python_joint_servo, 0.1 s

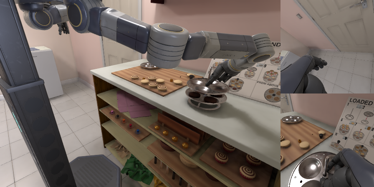R joints 83 76 -82 42 121 -83 -46, 432 -550 986, -8 49 -87, 99 17 0, 6, tips 16 32 124, 16 60 125, 6 46 63, -10 43 56, -22 42 51. L joints -1 103 71 111 -73 -92 -72, 335 503 1167, 0 0 -100, -79 -61 0, 96, tips 15 12 123, 21 -106 124, 4 -106 125, -13 -107 122, -28 -104 102. Torso joints 632. Base. Camera -237 -687 1230, 70 56 -44, 62 -78 -1
right.servo_j([1.441, 1.331, -1.425, 0.731, 2.117, -1.441, -0.802])
right.gripper.move(0.006)
right.move_thumb(0.016, 0.032, 0.124)
right.move_index(0.016, 0.060, 0.125)
right.move_middle(0.006, 0.046, 0.063)
right.move_ring(-0.010, 0.043, 0.056)
right.move_little(-0.022, 0.042, 0.051)
left.servo_j([-0.012, 1.798, 1.233, 1.938, -1.281, -1.614, -1.256])
left.gripper.move(0.096)
left.move_thumb(0.015, 0.012, 0.123)
left.move_index(0.021, -0.106, 0.124)
left.move_middle(0.004, -0.106, 0.125)
left.move_ring(-0.013, -0.107, 0.122)
left.move_little(-0.028, -0.104, 0.102)
torso.move(0.632)
base.move(0.000, 0.000, 0.000)

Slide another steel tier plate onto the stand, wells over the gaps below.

right.servo_j([1.443, 1.330, -1.426, 0.735, 2.116, -1.439, -0.800])
right.gripper.move(0.000)
right.move_thumb(0.016, 0.033, 0.124)
right.move_index(0.016, 0.059, 0.125)
right.move_little(-0.021, 0.041, 0.052)
